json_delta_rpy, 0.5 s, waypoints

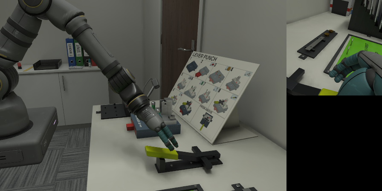R 537 -180 86, 56 0 -83, 0 -100 0, 40, tips 13 13 105, 17 65 106, 4 66 105. Base. Camera 365 -678 385, 18 93 -31, 98 -20 -1

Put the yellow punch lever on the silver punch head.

{"arm": {"position": {"x": 31.5, "y": -4.3, "z": -48.3}, "rotation": {"roll": -0.1, "pitch": -0.8, "yaw": -0.3}, "grip": 0.51, "thumb": {"thumb_x": 0.2, "thumb_y": -0.6, "thumb_z": 0.0}, "index": {"index_x": 0.0, "index_y": 0.2, "index_z": 0.0}, "middle": {"middle_x": 0.0, "middle_y": 0.3, "middle_z": -0.1}}}
